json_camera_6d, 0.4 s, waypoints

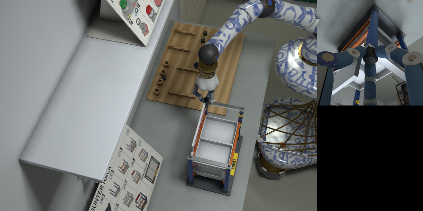R 197 -27 1676, 6 64 77, 99 4 -11, 17, tips 0 -16 146, 15 8 146, -15 8 146. Base. Camera 1684, -8 -54 -84
{"arm": {"position": [0.197, -0.027, 1.676], "rotation": [0.099, -0.767, 0.634, 0.993, 0.039, -0.107], "gripper": 0.017, "thumb": [0.000, -0.016, 0.146], "index": [0.015, 0.008, 0.146], "middle": [-0.015, 0.008, 0.146]}, "base": [0.000, 0.000, 0.000]}

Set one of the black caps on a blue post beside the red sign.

{"arm": {"position": [0.197, -0.027, 1.676], "rotation": [0.108, -0.775, 0.623, 0.992, 0.045, -0.116], "gripper": 0.017, "thumb": [0.000, -0.016, 0.146], "index": [0.016, 0.008, 0.146], "middle": [-0.015, 0.008, 0.147]}, "base": [0.000, 0.000, 0.000]}
